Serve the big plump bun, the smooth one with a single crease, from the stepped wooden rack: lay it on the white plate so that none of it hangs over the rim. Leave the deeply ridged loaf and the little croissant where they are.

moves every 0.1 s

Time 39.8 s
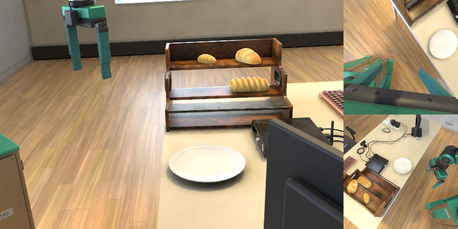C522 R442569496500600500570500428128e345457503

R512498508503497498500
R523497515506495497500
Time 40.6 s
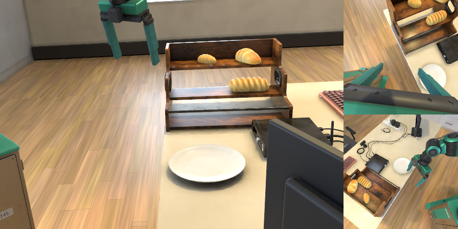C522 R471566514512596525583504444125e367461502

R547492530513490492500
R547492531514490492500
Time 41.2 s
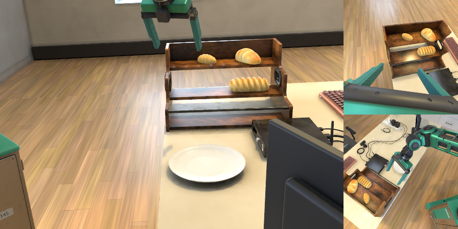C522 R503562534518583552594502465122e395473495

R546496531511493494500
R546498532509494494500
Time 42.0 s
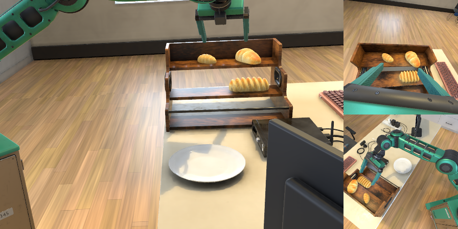C522 R542564559517572567597497478122e433511490

R538509526502500498500e542581527
R529505522e532570536
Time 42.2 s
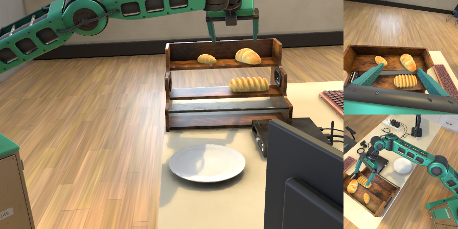C522 R548565563517571568598497478122e441525492

R522507516e523558539
R510503510501501500500e513539533
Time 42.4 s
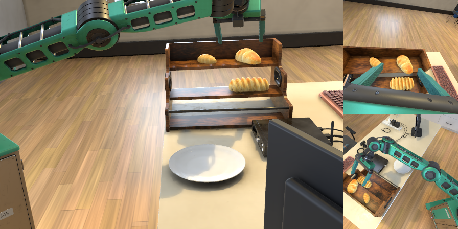C522 R554566568518571568598497478122e446536498

Re507522521
hold
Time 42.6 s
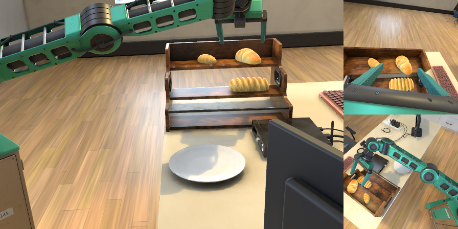C522 R555567568518571568597497478122e447539501

hold
hold
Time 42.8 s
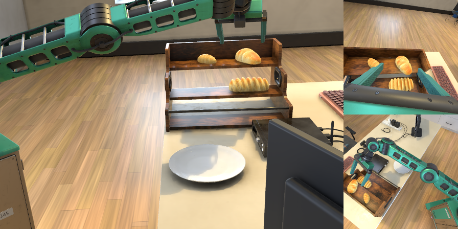C522 R555567568518571568597497477122e447539501

hold
hold
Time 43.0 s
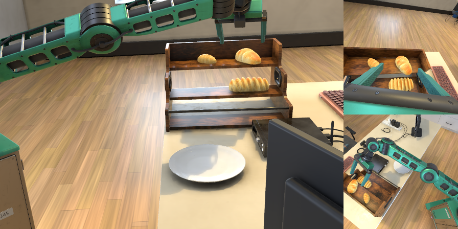C522 R555567568518571568597497477122e447539501

R495499498
hold
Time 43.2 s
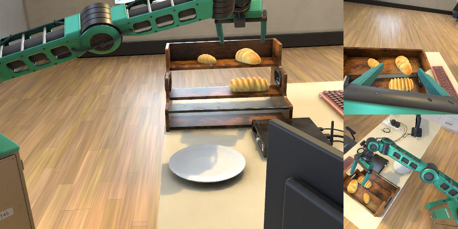C522 R555567568518571568597497477122e447539501

hold
hold
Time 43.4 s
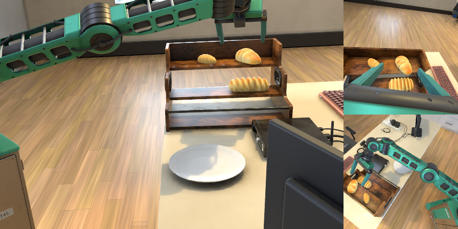C522 R555567568518571568597497477122e447539500

R498507505e502507511
R500516511500500500497e502508513
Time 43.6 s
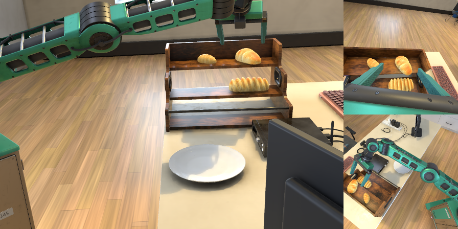C522 R556569569518571568597497478122e447538500

R503525518e505518521
R505530522e507529528
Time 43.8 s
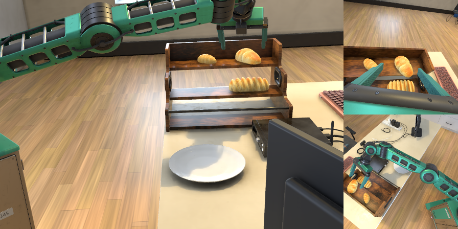C522 R558574574517571569598498478119e447539502

R504530525e506527528
R502526521e504523526
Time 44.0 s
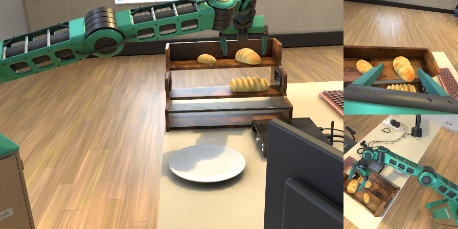C522 R559581579517571569598498478119e448542506

R500518517e503520524
R499515513e503519522
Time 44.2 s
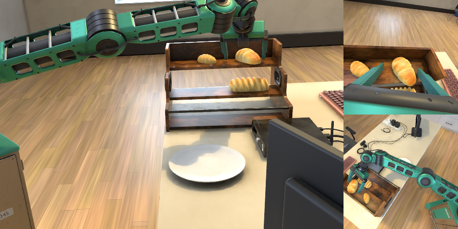C522 R561585583517571569597498478119e448543508

R496506506e502516518
Re502516515
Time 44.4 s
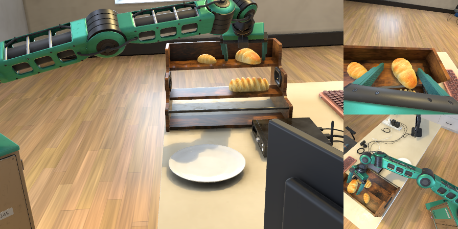C522 R561586584517571568597497478119e448543509

R495499498
R495499498500500499460
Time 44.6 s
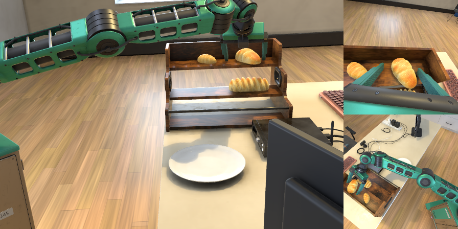C522 R561586584518571568597497478119e448543509

R494500499500500499460
R494500498500500499460
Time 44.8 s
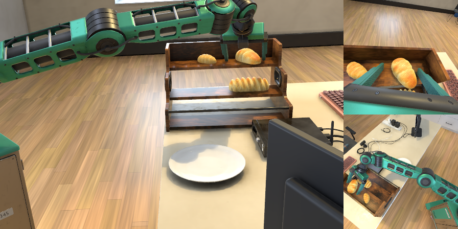C522 R561586584518571568597497478119e448543509

hold
R495499498500500500466
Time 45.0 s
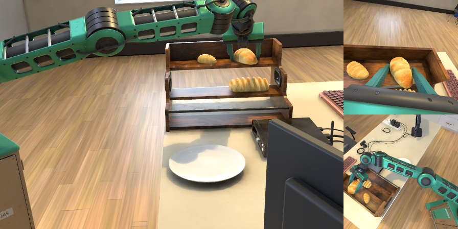C522 R561586584518571568597496478079e448542508

hold
hold
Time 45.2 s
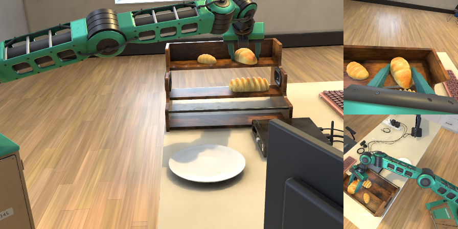C522 R561586584518571568597497478060e448543509

hold
R494500499500500500497
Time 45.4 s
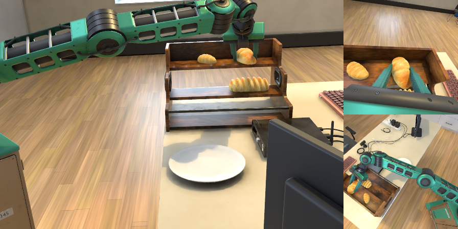C522 R561586584518571568597497478058e448543509

hold
R494498498
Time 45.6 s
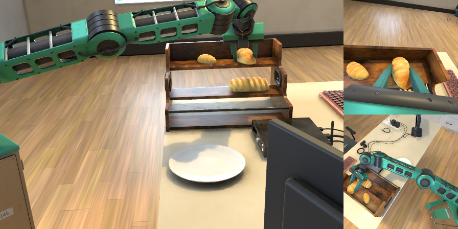C522 R561586584518571568598497478056e448544510

R494491496
R493485494e500501508
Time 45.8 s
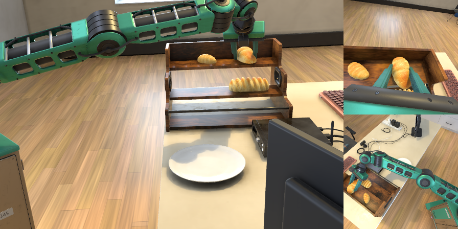C522 R561584583518571568597497478056e448544510

R491479491e498495504
R490474488500501499503e499498504
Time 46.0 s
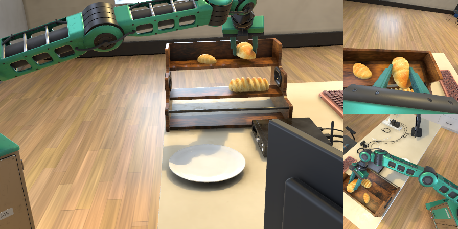C522 R560579581518571568597497478056e447539508

R492478489e501505508
R493483489e502508510
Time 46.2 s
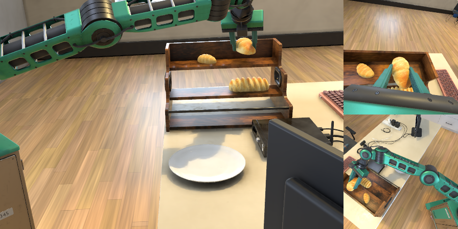C522 R560575580519571568597496477056e446536506

R493490493
R494497496500500500503
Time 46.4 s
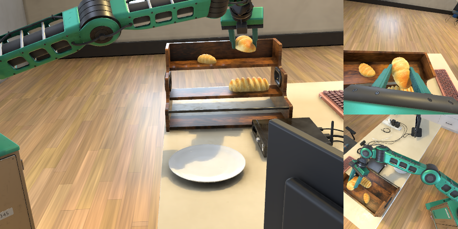C522 R559574579519571568597496477059e446534505

R495499499500500500497
hold
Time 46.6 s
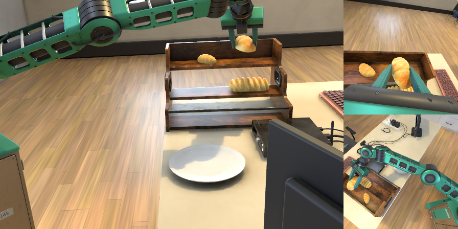C522 R559573579519571568597496477059e446534505

hold
hold
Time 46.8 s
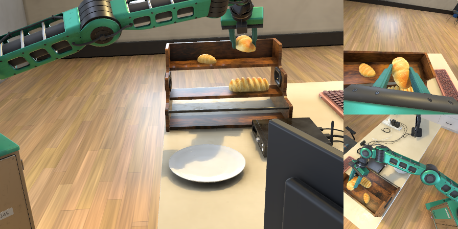C522 R559573579519571568597496477056e446535505

hold
hold
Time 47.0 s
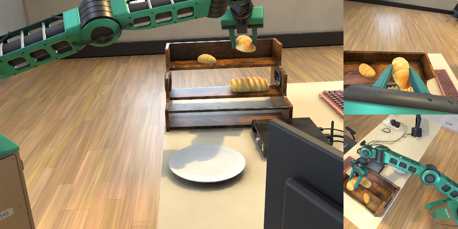C522 R559573579519571568597496477056e446535505

R493499490500501500500
R491499481500502500500
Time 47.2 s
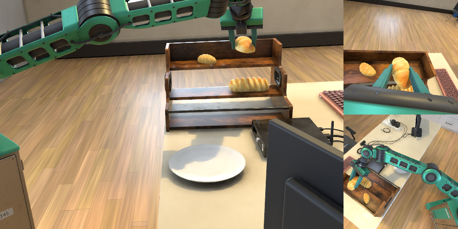C522 R558574577519571568597497476056e445533504

R488497470501503499500
R486499465501504499500
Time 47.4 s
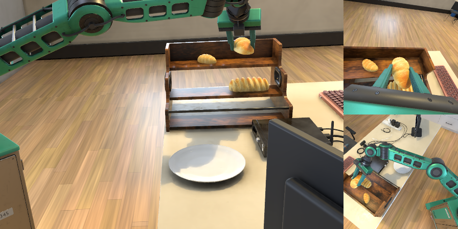C522 R556574571521571568597496474056e442526496

R482498454501506500500
R481501452500508500500
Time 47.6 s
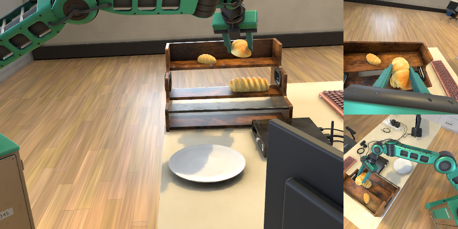C522 R552574561525570567595496469056e437517487

R481502448500510500500
R481504448500512500500
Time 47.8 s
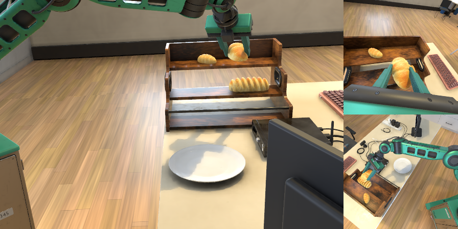C522 R549574554529570565593496464056e430508480

R481507444500515501500
R481507448500516501500
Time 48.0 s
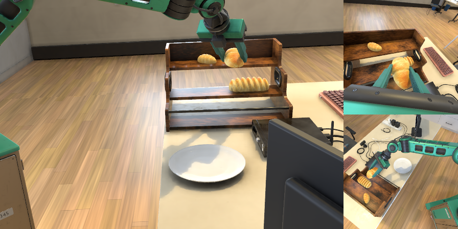C522 R544577539537570561587496451056e422500474

R483509448500517500500
R484509451500518500500
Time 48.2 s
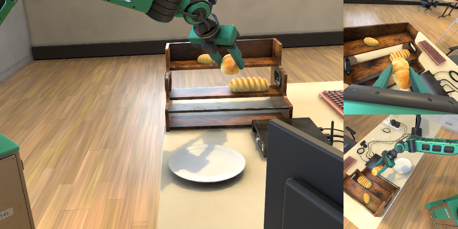C522 R540579529545570556580496440056e414494471

R484510451500519500500
R483509451500519501500
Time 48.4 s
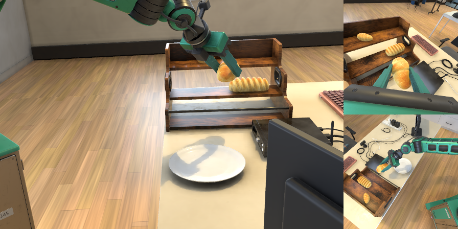C522 R537581519552570549571497429056e408488469

R484509451500518501500
R484510450499518500500
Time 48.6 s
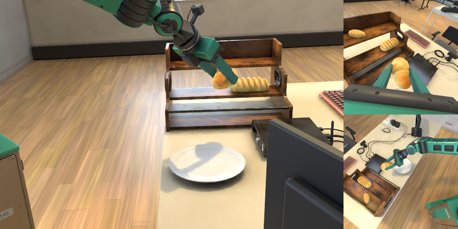C522 R533583509558570542561497421056e402484469

R483514450499518500500
R482517450500517500500e493497496
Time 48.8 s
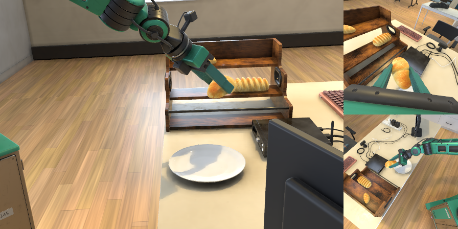C522 R529586499563570534550497413056e398481469

R483523451500515501500e499502492
R483527453500513501500
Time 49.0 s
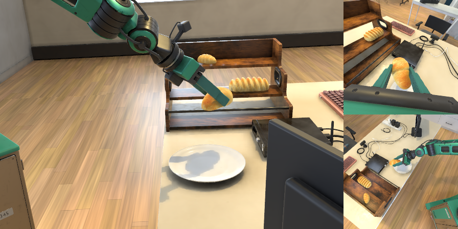C522 R526590491565570528542497410056e395480466

R485533459500510500500
R485537460500508500500
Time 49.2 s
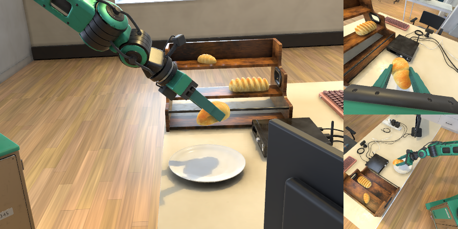C522 R522599480568570522534497406056e394481464

R488536469500505500500
R490532476
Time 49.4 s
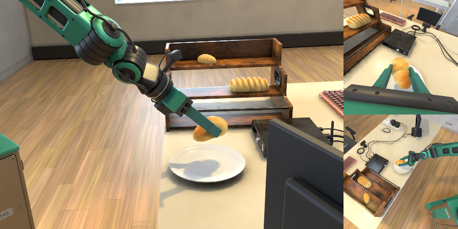C522 R520607474568570520531497405056e396484460

R493526482
R495519488
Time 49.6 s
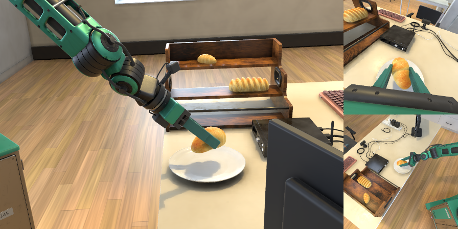C522 R519612471568570520531497405056e398487457

R497510494
R498502497
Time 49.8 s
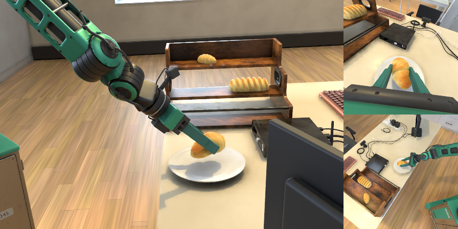C522 R518614470568570520531497405056e399488456

hold
hold
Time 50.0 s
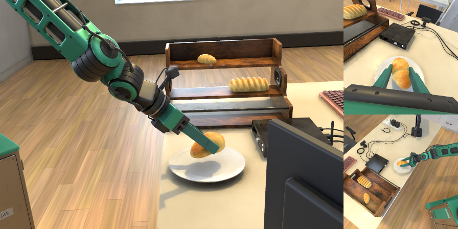C522 R518614470568570520531497405056e399488456

R500506499
R500513499499500500500e515513498
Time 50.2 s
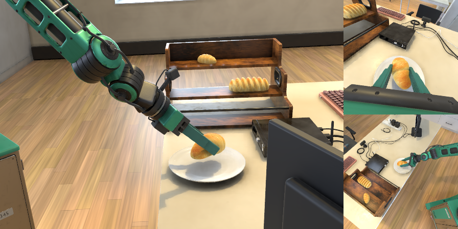C522 R518616470568570520531497405056e399488456

R500518499e517516496
R499518499
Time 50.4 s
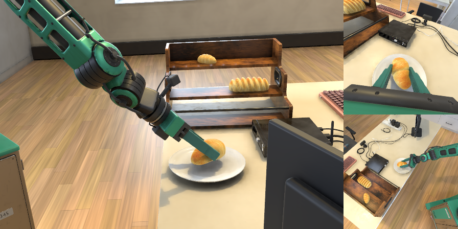C522 R518620470568570520531496405056e401491454

R499517499
R499513500
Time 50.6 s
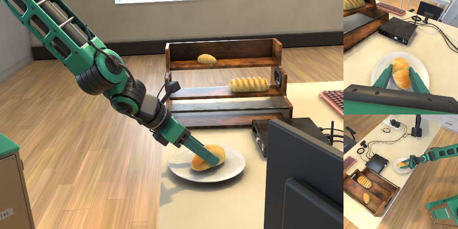C522 R518623470568570520531496405056e403493453

R499506500
hold
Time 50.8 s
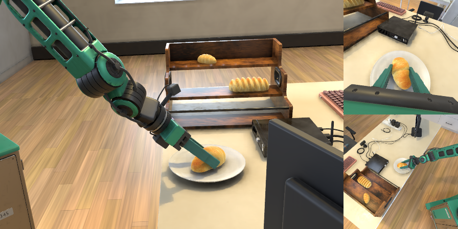C522 R518624470568570520531496405056e404494452

hold
hold
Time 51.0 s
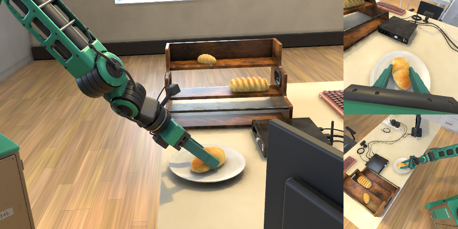C522 R518624470568570520531496405056e404494452

R500499499500500501534
hold
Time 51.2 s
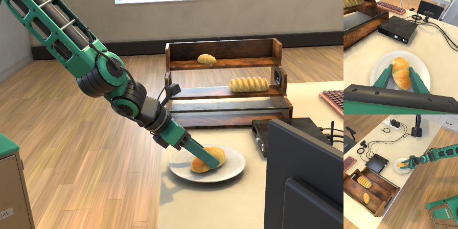C522 R518624470568571520531496405056e404494452

R499499499500500500500
hold
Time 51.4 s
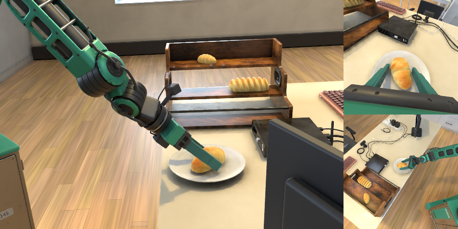C522 R518624470568571520531496405081e404494452

hold
hold
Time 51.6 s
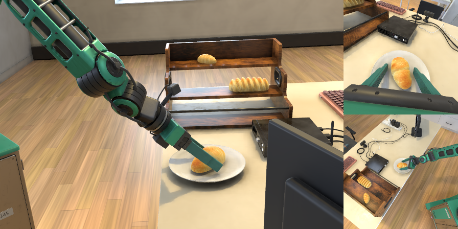C522 R518624470568571519531496405090e404494452

R498495499
R494489498
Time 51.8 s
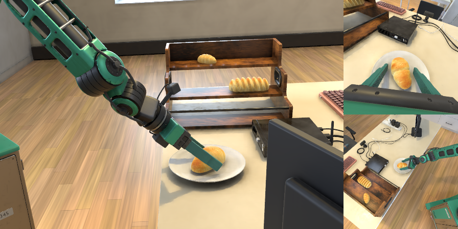C522 R518623470568571520531496405090e403494453

R489479496
R485470494
